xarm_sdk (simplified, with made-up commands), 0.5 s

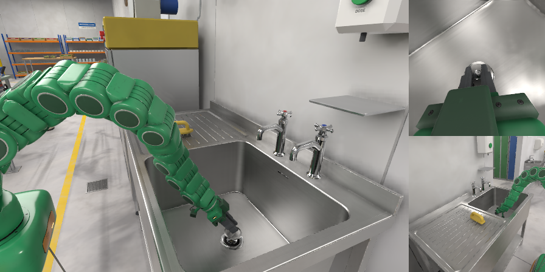R 760 -81 74, 60 -29 -75, -43 -90 0, 20. Camera 406 -640 704, 36 85 -37, 92 -39 0
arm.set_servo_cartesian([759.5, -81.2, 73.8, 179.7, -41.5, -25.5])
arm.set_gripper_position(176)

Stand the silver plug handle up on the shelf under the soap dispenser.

arm.set_servo_cartesian([772.9, -106.2, 187.3, 180.0, -41.6, -23.7])
arm.set_gripper_position(4)
